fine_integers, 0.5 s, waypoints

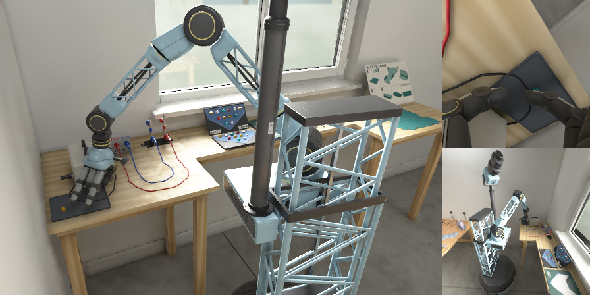R 345 655 54, 1 12 -99, -83 55 6, 24, tips 0 -25 158, 30 125 157, 0 23 160, -30 119 162. Base. Camera -785 579 773, 84 -29 -46, -31 -95 3
34534,65484,5351,-14455,27122,1613,2434,0,-2496,15819,3034,12477,15690,0,2268,16018,-3034,11890,16202,0,0,0

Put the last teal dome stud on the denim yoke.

31922,70480,3656,-15694,27551,963,2451,0,-2484,15833,3034,12510,15711,0,2251,16010,-3034,12445,15643,10,0,6
